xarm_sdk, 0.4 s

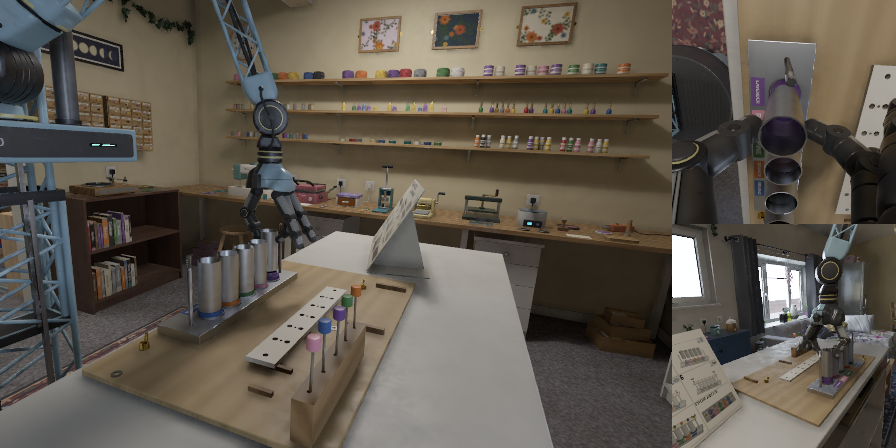R 519 330 151, 1 0 -100, 100 9 1, 37, tips 0 -32 175, 30 105 172, 0 28 177, -30 98 176. Base. Camera 1042 -391 369, -42 88 -21, 90 44 5
arm.set_servo_cartesian([518.6, 329.7, 150.8, 179.6, -0.1, 95.1])
arm.set_gripper_position(208)
arm.move_thumb(0.0, -32.3, 175.3)
arm.move_index(30.3, 105.5, 171.9)
arm.move_middle(0.0, 28.3, 177.4)
arm.move_ring(-30.3, 98.0, 175.5)
base.move(0.0, 0.0, 0.0)

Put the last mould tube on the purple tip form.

arm.set_servo_cartesian([520.0, 329.9, 136.4, 179.6, -0.2, 95.1])
arm.set_gripper_position(127)
arm.move_thumb(0.0, -18.7, 171.5)
arm.move_index(30.3, 109.1, 169.4)
arm.move_middle(0.0, 7.2, 170.4)
arm.move_ring(-30.3, 97.9, 175.6)
base.move(0.2, 0.0, 0.0)
